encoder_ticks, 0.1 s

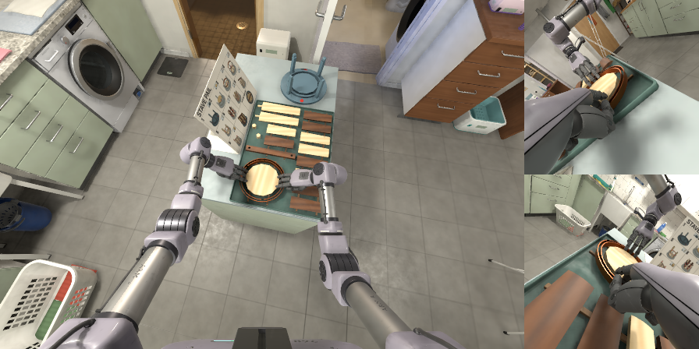R joints 14 -1 79 37 -85 -79, 473 -152 23, 0 4 -100, 20 98 4, 26, tips 33 83 88, 29 130 111, 5 119 123, -18 130 111, -27 36 54. L joints 36 1 43 43 -86 -110, 535 153 19, 7 -12 -99, 21 97 -10, 26, tips 32 -83 87, 29 -131 110, 5 -116 124, -18 -123 115, -27 -36 55. Torso joints 569. Base. Head 0 69. Camera 216 0 856, 36 0 -93, 0 -100 0
2210,2036,2946,2472,1076,1150,26,33,83,88,29,130,111,5,119,123,-18,130,111,-27,36,54,2460,2054,2539,2539,1065,801,26,32,-83,87,29,-131,110,5,-116,124,-18,-123,115,-27,-36,55,569,0,0,2048,2049,2830

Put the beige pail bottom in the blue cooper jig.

2211,2028,2943,2464,1078,1150,29,32,83,88,30,135,107,5,121,122,-19,131,109,-27,36,54,2457,2049,2543,2535,1066,805,26,32,-83,87,29,-132,109,5,-117,124,-18,-123,114,-27,-35,55,569,0,0,2048,2049,2830
